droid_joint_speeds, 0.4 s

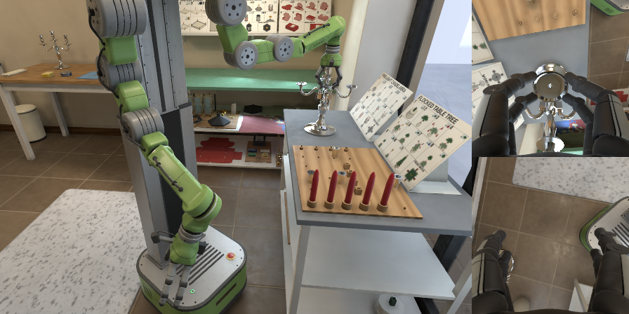R joints 8 -24 46 53 127 102 6, 341 -329 711, -20 -34 -92, -75 66 -8, 126, tips 18 -74 147, 18 74 147, -18 74 147, -18 -74 147. L joints 70 20 60 27 49 -135 5, 266 705 1010, 0 3 -100, -91 -41 -1, 39, tips 19 28 146, 18 -27 146, -18 -28 146, -18 27 146. Torso joints 765. Base. Camera 810 -601 1379, -57 66 -49, 76 65 -1

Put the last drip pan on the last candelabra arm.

[0.00, 0.00, 0.00, 0.00, 0.00, 0.00, 0.00, 0.00, 0.000, 0.000, 0.000, 0.000, 0.000, 0.000, 0.000, 0.000, 0.000, 0.000, 0.000, 0.000, -0.01, -0.03, -0.01, 0.02, -0.02, 0.02, -0.01, 0.81, 0.000, 0.000, 0.000, 0.000, 0.000, 0.000, 0.000, 0.000, 0.000, 0.000, 0.000, 0.000, 0.000, 0.000, 0.000, 0.000]
